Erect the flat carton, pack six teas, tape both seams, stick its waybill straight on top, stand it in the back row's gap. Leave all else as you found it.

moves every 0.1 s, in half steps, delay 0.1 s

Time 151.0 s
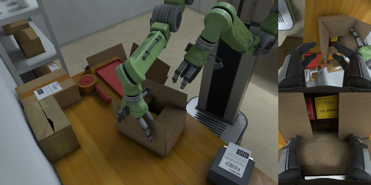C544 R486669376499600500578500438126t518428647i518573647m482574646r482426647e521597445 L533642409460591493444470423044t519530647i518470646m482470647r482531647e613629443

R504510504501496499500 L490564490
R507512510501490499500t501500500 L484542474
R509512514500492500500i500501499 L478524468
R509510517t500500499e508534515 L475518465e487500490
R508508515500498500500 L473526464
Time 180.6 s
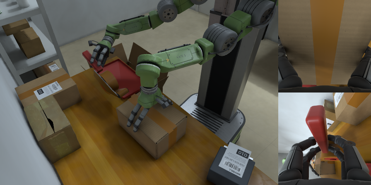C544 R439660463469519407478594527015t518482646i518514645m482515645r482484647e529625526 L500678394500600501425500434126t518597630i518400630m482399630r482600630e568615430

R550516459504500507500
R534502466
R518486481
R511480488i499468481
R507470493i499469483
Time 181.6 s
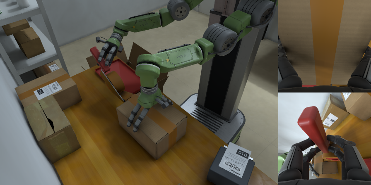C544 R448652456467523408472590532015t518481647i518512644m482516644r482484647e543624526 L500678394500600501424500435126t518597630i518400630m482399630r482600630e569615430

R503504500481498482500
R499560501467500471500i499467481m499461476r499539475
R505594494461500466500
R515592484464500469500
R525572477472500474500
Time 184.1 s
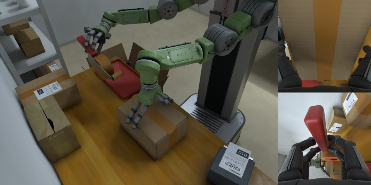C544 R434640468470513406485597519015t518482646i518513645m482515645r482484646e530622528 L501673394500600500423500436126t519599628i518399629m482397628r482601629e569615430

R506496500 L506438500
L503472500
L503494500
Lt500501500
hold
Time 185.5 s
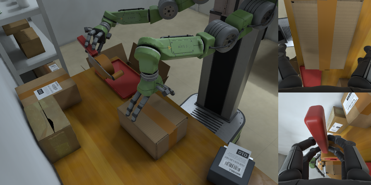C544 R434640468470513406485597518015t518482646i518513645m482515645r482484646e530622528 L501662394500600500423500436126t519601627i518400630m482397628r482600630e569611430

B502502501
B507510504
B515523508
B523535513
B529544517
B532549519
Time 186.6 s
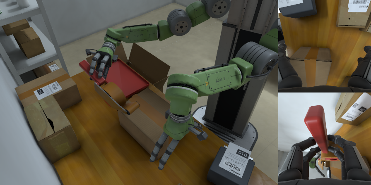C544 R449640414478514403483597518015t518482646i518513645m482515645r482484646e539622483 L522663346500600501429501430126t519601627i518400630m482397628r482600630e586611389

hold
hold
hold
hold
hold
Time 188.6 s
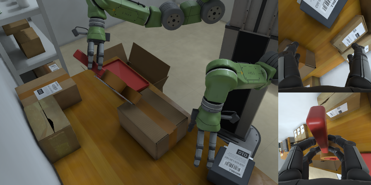C544 R448629420489578439465555576015t518483646i518514645m482516645r482484646e526607472 L539662347481595475500474403126t519577645i518425646m482422645r482576645e612629401

R497496527553468505500e464448466 L537498516494452530500t500494500i500512500m500511500r500488500e555532538
R495508526553464505500e469462463 L537500516494452533500t500495500i500511500m500512500r500489500e559530539
R496528524551462504500m499460475e473480464 L540502516495452534500t500494500i500511500m500512500r500488500e565524542
R496544524547460503500 L537500516498454537500t500490500i500511500m500512500r500488500
R496558524545458501500 L537500516498456540500t500490500i500511500m500512500r500488500
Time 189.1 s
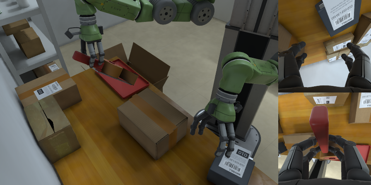C544 R446631428496598479439514578015t518483646i518514645m482516646r482484646e517596464 L548662350471586458549476416108t519566647i518442647m482441647r482557647e629637412

R495562526545454501500e490518466 L537500516498456540500t500491500i500511500m500512500r500488500
R497564527544452500500 L540500516500456541500t500492500i500512500m500512500r500488500
R497566527541450497500 L540500516501458542500t500491500i500512500m500512500r500488500
R497564527538448497500t500526487i499464479 L537500516503460544500t500490500i500512500m500512500r500488500
R497564527535448498500 L537500516503462547500t500490500i500512500m500512500r500488500
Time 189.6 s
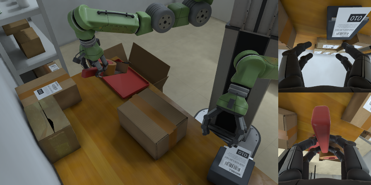C544 R444648436497599517412490546015t519483645i518515645m482515646r482484646e514603457 L557661354461573444582501443077t519552647i518459647m482459647r482540647e647640422

R499564527534446496500 L537500516504464548500t500490500i500512500m500512500r500488500
R498566528530444495500 L539500514504466548500t500490500i500512500m500512500r500488500
R498568528528444493500 L539502514504468551500t500488500i500513500m500512500r500488500
R498568531525442494500 L537502516506470552500t500488500i500507500m500510500r500495500
R499566530522442494500 L537502516507472551500t500487500i500506500m500505500r500494500
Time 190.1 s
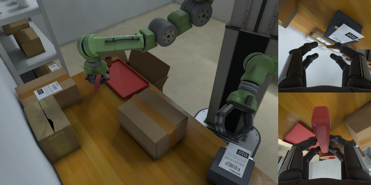C544 R442664443489592538401488501015t518483645i518515645m482516646r482484646e518618455 L565661357454559434588536470047t519538647i518474647m482474647r482524647e666639429

R499564530520444494500 L536502514507474551500t500487500i500504500m500504500
R499564530517444494500 L537502516507476554500t500497499i500506499m500505499r500494499
R498562528513446495500i499464478m499459473 L537506516509478555500t500489496i500519493m500519493r500481493
R499556518507464498500 L536514514510480556500t500496500i500501500m500501500r500500499
R502548507 L537528513510482559500t500490497i500509496m500509496r500491496
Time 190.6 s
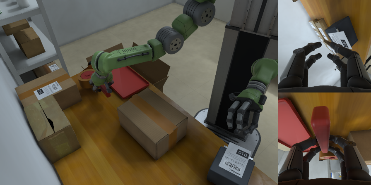C544 R440684451473586543416500446015t518483645i518515645m482516646r482484646e526630460 L575661361447538424562578495018t519521646i518487646m482487645r482513645e682635431

R501536501 L537552513510484559500t500501502i500491503m500491503r500509503
R503522500503500506500t500520492i500471485m500467482r500531483 L534572510510486556500i500493502m500493502
R503512500502500504500t500507498i500489496m500488496r500511496 L523580499509488549500t500503502r500508503
Rt500499500i500501500m500501500r500500501 L510576490507492539500
Rr500499500 L501548490504496523500
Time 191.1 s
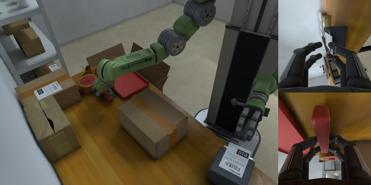C544 R440692452469585543419501441016t518483646i518515645m482516646r482484646e528633461 L583675363444518419518598509016t519517647i518484646m482485646r482515646e688635429

R501494501t500499499i500501500m500502500r500499500
R501466501t500498499i500501499m500502499r500499499 L501500501501500501500
R504438498499498499500t500501499i500499499m500499499r500501499
R517438488495486487500m500499500
R532458478492472473500t500499501i500503501m500502501r500499500
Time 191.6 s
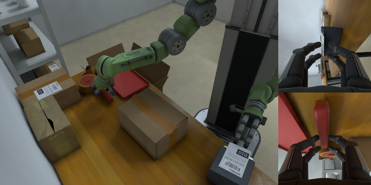C544 R440686452469585542419500441021t518480645i518517645m482518645r482482647e528632461 L583681362443514419508599511018t519517647i518483647m482483646r482517646e685638430

R537468472490462466500t500500501i500499500m500498500r500503499
R540472469488458466500t500499501i500503501m500502500r500498500
R540472466485458467500i500502501m500501501
R541472468483458468500m500502501
R541470468484456471500
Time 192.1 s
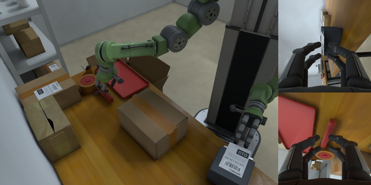C544 R450677444481595526444511418023t518480646i518519646m482519646r482481646e530629462 L583681362443514419508599511018t519517647i518483647m482483646r482517646e685638430

R541472468482454472500
R541472468479454472500e497486506
R540472469477456475500e497488506
R539472471477456478500
R540474469475456480500
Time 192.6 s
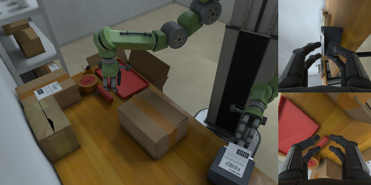C544 R461670435498600505484504401024t518480646i518520647m482520647r482480646e530625464 L583681362443514419508599511018t519517647i518483647m482483646r482517646e685637430

R541474468473454482500
R541472468470454485500e506470508 Le499500501
R541472468471456487500e507466510 Le499500501
R540472469470458488500e506468508 Le500500500
R541472468467456491500e506478508
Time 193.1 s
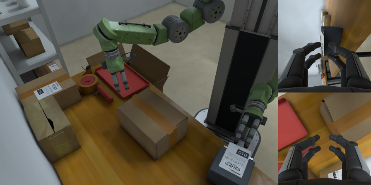C544 R471663425515597483524480405024t518480646i518520647m482520647r482480646e531619466 L583681362443514419508599511018t519517647i518483647m482483646r482517646e685637430

R541472468464458491500e507484507 Le499498499
R540474469464460494500e507486507 Le500502500
R536478473467464497500e506488505
R522484482480478498500e503488503 Le500500500
R508492494493492499500
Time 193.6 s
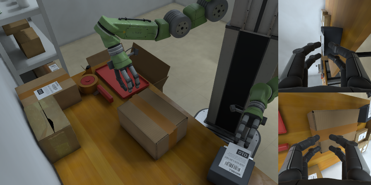C544 R482656417530588463554453430024t518480646i518520647m482520647r482480646e533615468 L583681362443514419508599511018t519517647i518483647m482483646r482517646e684637430

hold
hold
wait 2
R500500500 L500500500
hold
hold
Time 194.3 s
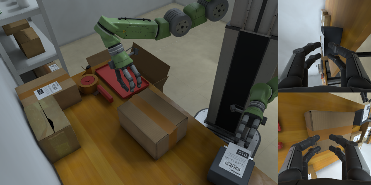C544 R483655416532587462556450434024t518480646i518520647m482520647r482480646e533614467 L583681362443514419508599511018t519517647i518483647m482483646r482517646e684637430

hold
L491500483
L482500469
L481498468
L488498478t500497500i500503500m500502500r500498500
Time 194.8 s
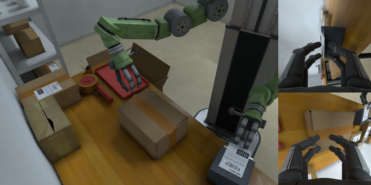C544 R483655415532587462556450433024t518480646i518520647m482520647r482480646e533614467 L581682359443514419508599511018t519517647i518483647m482483646r482517646e681639433

L493498487t500495500i500505500m500504500r500495500
Lt500495500
Lt500495500i500505500m500504500r500495500
Lt500495500i500505500m500504500r500495500
Lt500495500i500505500m500504500r500495500
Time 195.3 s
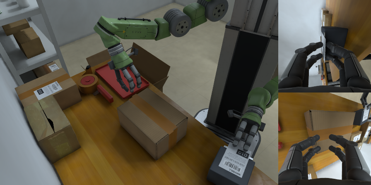C544 R483655415532587462556450433024t518480646i518520647m482520647r482480646e533614467 L578682355443514419508599511008t519512647i518488647m482487646r482512646e677640435

Lt500495500i500505500m500505500r500495500
Lt500496500i500505500m500505500r500495500
Li500501500m500505500
Lt500498499i500504498m500502499r500498499
Lt500494497i500510495m500508496r500491496
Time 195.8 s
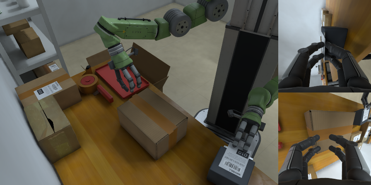C544 R483655416532587462556450433024t518480646i518520647m482520647r482480646e533614467 L579682356443514419508599511000t519506647i518492648m482492647r482507647e678640435

Lt500490495i500516492m500514493r500485492
Lt500488494i500518491m500516492r500483491
hold
L503498503r500485492
L507494507i500517492
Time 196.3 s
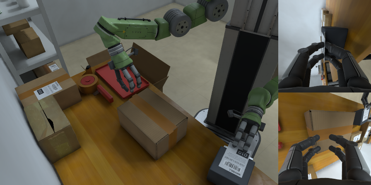C544 R483655415532587462556450433024t518480646i518520647m482520647r482480646e533614467 L578681355443514419508599511000t519505646i518493646m482493646r482505646e677640435

L512488514
L515474519
R503498503 L510456518500500500500
L507438510
L499428504500502497500
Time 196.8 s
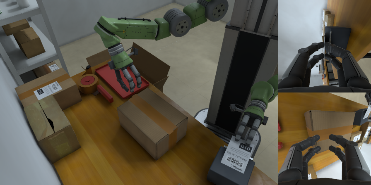C544 R483655416532587462556450433024t518480646i518520647m482520647r482480646e533614467 L581676358443514419508599512000t519505646i518494646m482493646r482505646e682637434

L478438509504514490500
L457454517507528481500
L450462519507532481500
L454466517504532484500
L459470517502530486500
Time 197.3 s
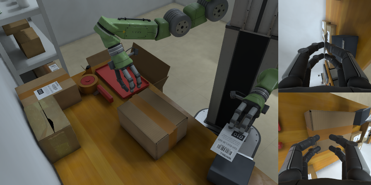C544 R483655416532587462556450433024t518480646i518520647m482520647r482480646e533614467 L572662362432525431522597514000t519505646i518494646m482494646r482505646e683634439

L462470514504528487500
L462472514504528487500
L459472514504528487500
L457474517504530487500
L444470522505538486500
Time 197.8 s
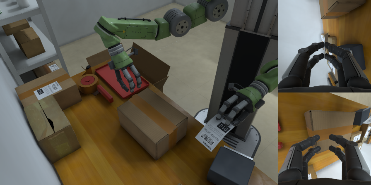C544 R483655416532587462556450433024t518480646i518520647m482520647r482480646e533614467 L561655366421536450536593509000t519505646i518494646m482494646r482505646e675630441

L433464525505548483500
L429468526505554483500
L430478525507554484500
L430486525505552486500
L430490525505552489500
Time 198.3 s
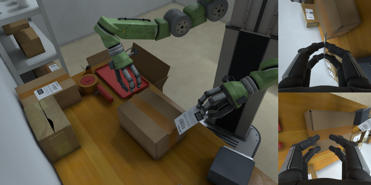C544 R482655416532587462556450433024t518480646i518520647m482520647r482480646e533614467 L543648373414549488550587494000t519505646i518494646m482494646r482505646e656635431

L429496523507554490500
L429498523507556490500
L429498523507554493500
L429498523507552496500
L427498522507554498500
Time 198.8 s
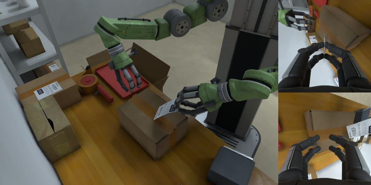C544 R482655415532587462556450433024t518480646i518520647m482520647r482480646e533614468 L524647380422554531548584474000t519505646i518494646m482493646r482505646e632634411

L426496523508554500500
L429496523508552500500
L434498523507546501500
L459496514506530503500
L486496506r500487494
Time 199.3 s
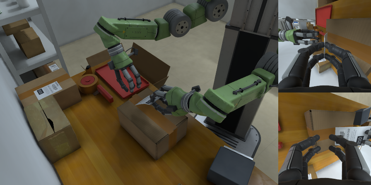C544 R482655415532587462556450433024t518480646i518520647m482520647r482480646e533614468 L506647387444550566532586461000t519505646i518494646m482493646r482505646e605623392

hold
hold
hold
hold
hold
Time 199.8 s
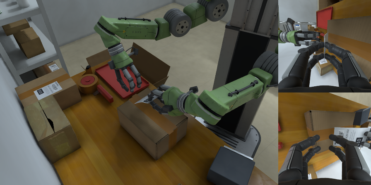C544 R483655416532587462556450433024t518480646i518520647m482520647r482480646e533614468 L505646388445550567531587461000t519505646i518494646m482494646r482505646e602621390

L501500499
hold
hold
R511498491 L503520503
R519500477500502500500 L502542504
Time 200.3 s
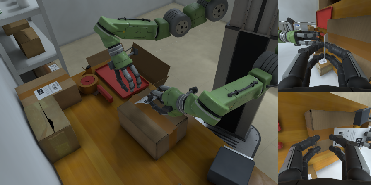C544 R483655415532587462556450433024t518480646i518520647m482520647r482480646e533614468 L505647387445550567531587461000t519505646i518494646m482494646r482505646e602621390

R527504465 L503548500497500497500
R536506459 L508540491493500493500
R542510455 L514538485486500489500
R544514453 L518538484481500485500
R540516455 L515534487477500481500
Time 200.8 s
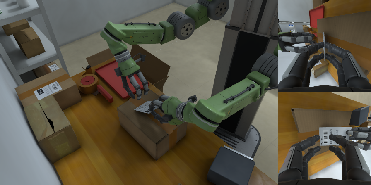C544 R491657405532587462555450433024t518480646i518520647m482520647r482480646e537616466 L506659385448558563536582455000t519505646i518494646m482494646r482505646e602623390

R533522462 L511526491477500481500
R523528475 L507514496484500488500
R514530488
R507530496 L503500500
R504526498 Lt500492496i500513494m500511495r500490496
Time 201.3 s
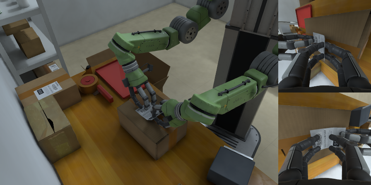C544 R496665398532587462555450433024t518480646i518520647m482520647r482480646e540620464 L508664383455570555545571445000t519505646i518494646m482494646r482505646e601623392

R503514500 L500498503t500497498i500504498m500504498r500496498
R504510501r500499501 L497496506t500501500i500499500m500499500r500501500
R504508501t500496502 L496496507t500501500r500501500
Rr500497502 L497496506t500502500i500498500m500498500r500502500
Rt500494503r500496502 L497494506t500503500i500498500m500498500r500503500
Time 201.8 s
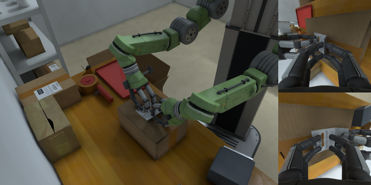C544 R496667398531587462555450433020t518484645i518520647m482520647r482483645e541622464 L507664385455571555545571445000t519506646i518492647m482492646r482506646e600622392

R506506500499500499500t500493503r500495502 L499494504t500507500i500494500m500494500r500506500
Rt500492503r500494502 L500496503t500514500i500489500m500489500r500514500
R504508501t500492503r500494502 Lt500520500i500485500m500484501r500521500
Rt500491503r500494502 Lt500522499i500486500m500486500r500523499
Rr500493502 Lt500517498m500491500r500519499
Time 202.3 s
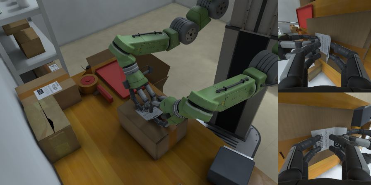C544 R496666398532587461555450433021t518483646i518520647m482520647r482482646e541622464 L507663385455570555545571445027t519524646i518480647m482480647r482522646e600622392

Rt500490503 Lr500513499
Rr500493502 Lt500509499i500501500m500501500r500509500
Rt500489504r500492502 L507498493t500497501i500507499m500506499r500493500
Rt500488504m500501500 L518498481t500490500i500512497m500512497r500483498
Rr500491502 L529498467t500486499i500517495m500516495r500480497
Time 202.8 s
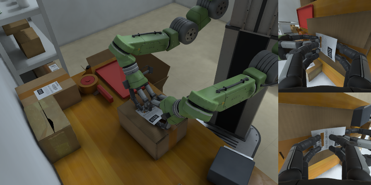C544 R496666398532586461555449433021t519483646i518520646m482519647r482482646e541622464 L507663385455570555544571446039t519533645i518478646m482478646r482532646e600622392

Rt500487503 L538496454
Rt500486503 L545486443496498499500t500501502i500488503m500488503r500507502
Rr500492502 L553468432490498493500i500483504r500513503
Rt500488503 L559452429487500490500t500504502r500514504
Rt500488503 L557448430487500488500r500509502
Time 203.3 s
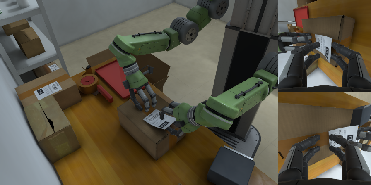C544 R497666397531586461555450433023t519481646i518520647m482520647r482479647e541622464 L518659372457574552547568443033t519526646i518478646m482477646r482526646e604621388

L556448432488500489500r500505501
L557446430488502489500
L553450438490502490500r500501500
Rt500488503 L530468462r500499500
Rr500494502 L511490488r500498499
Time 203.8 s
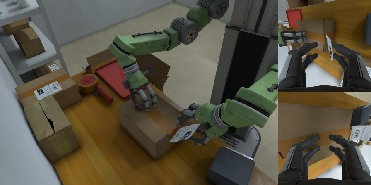C544 R497666397531586461555450433023t519481646i518520647m482520647r482479647e541622464 L532646354463582545552558437037t519527647i518474646m482473647r482532648e607612382

Rt500487503 Lr500497499
Rr500495501 Lr500496499
L499498501
Lr500497500
Lr500497500
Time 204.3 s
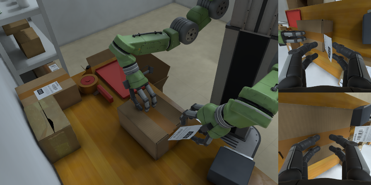C544 R497666397531586461555450433023t519481646i518520647m482520647r482479647e541622464 L533646354464582545552557437037t519527647i518474646m482473647r482528647e607611381

hold
Rr500496502
Rt500487502
hold
hold
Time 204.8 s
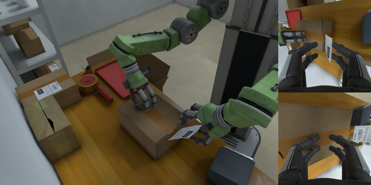C544 R496666397531586461555450433023t519481646i518520647m482520647r482479647e541622464 L533646354464582545552557437037t519527647i518474646m482473647r482526647e607611381

Rr500496501 Lr500501500
hold
Rt499489503 L500500503
R503492503 L484492523507502504500
R502468504500498500500t499486503i500503500m500502500r500493501 L460484548516506509500
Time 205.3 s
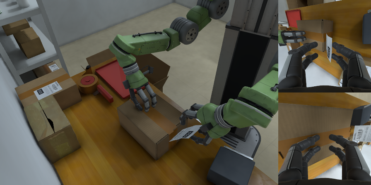C544 R497666397531586461555450433024t518480646i518520647m482520647r482479647e541622464 L533646354464582545552558437037t519527647i518474646m482473647r482527647e607611381

R495458511502480507500t500482501i500509500m500508500r500491500 L448478564522508512500
R486464520502456516500t501495499i500509500m500509500r500494499 L447480568522508512500
R482470522502442521500t501503499m500507500r500497499 L450486568522506515500
R482472522501440523500t500508499 L448494567523506516500
R485476519502440524500t500506499 L451508564522504518500
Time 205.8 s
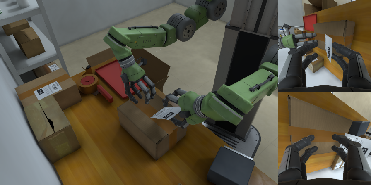C544 R494658401532590470575457450047t518465648i518528647m482528647r482471647e537616462 L520642369460569560542572445037t519527647i518474646m482473647r482527647e602610383

R489480517504440523500 L452522562522500518500r500501499
R495488511504442523500 L455536559520500516500
R499494504502442521500 L461544554516500515500
R503500500504440523500 L476548535
R504502501502440524500 L492550514499498499500r500500501
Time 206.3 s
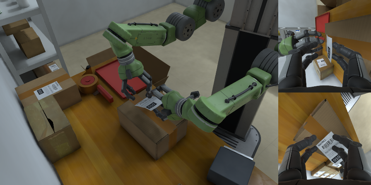C544 R491655405523597489597477502042t518471647i518529647m482529647r482471647e535613458 L506649387452550573529587459037t519527647i518474646m482473647r482527646e598616387

R506502500502442524500 L500546503487498490500
R506504500502442521500 L504542501478500485500
R506502500502440521500 L504536501474500481500
R506504500504442523500 L501532501474500478500
R515522487502460516500 L500520500481498485500
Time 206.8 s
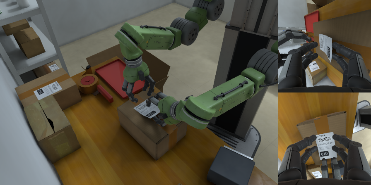C544 R491656405505600499585496553042t518471647i518529647m482529647r482471647e539618456 L506661387459565564539576447037t519527647i518474646m482473647r482527647e597618389

R527544471
R525538474 Lr500499500
R514516488499500501500
Re509458508
hold
